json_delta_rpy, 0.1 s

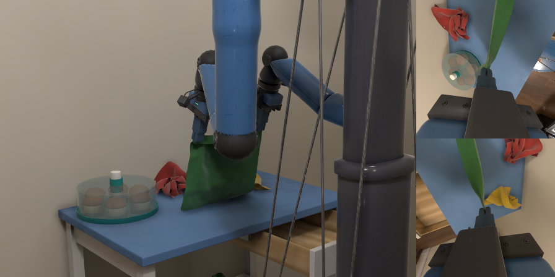R 460 -149 1055, 34 0 -94, 94 5 34, 2. L 447 85 1057, 35 0 -94, -93 -5 -35, 2. Base. Camera -984 1012 1401, 81 -55 -20, -56 -83 -3

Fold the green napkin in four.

{"right": {"position": {"x": -12.5, "y": 1.8, "z": 5.7}, "rotation": {"roll": 0.2, "pitch": -1.1, "yaw": 0.0}, "grip": 0.00}, "left": {"position": {"x": -12.0, "y": 2.4, "z": 5.7}, "rotation": {"roll": 0.0, "pitch": -0.7, "yaw": -0.2}, "grip": 0.03}}
